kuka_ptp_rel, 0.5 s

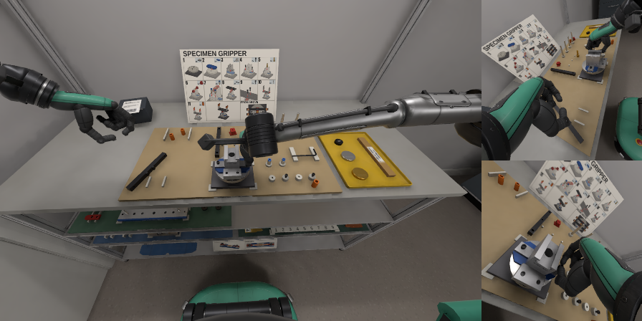R joints 108 35 -108 122 48 -78 94, 479 -44 92, 7 -4 -100, 100 1 7, 0, tips 18 36 106, 19 56 108, 6 45 63, -10 43 56, -22 42 51. L joints 62 72 -41 97 112 -78 -18, 479 284 183, -24 -24 -94, -71 71 0, 6, tips 18 -32 106, 18 -62 108, 6 -44 74, -10 -40 66, -22 -39 59. Torso joints 228. Base. Head -3 40. Camera 146 -4 456, 67 -4 -74, -5 -100 1

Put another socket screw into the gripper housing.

R: PTP_REL {A1 -0.57, A2 -0.15, A3 -0.32, A4 -0.13, A5 -0.75, A6 0.15, A7 0.35}
L: GRIP(5.9)
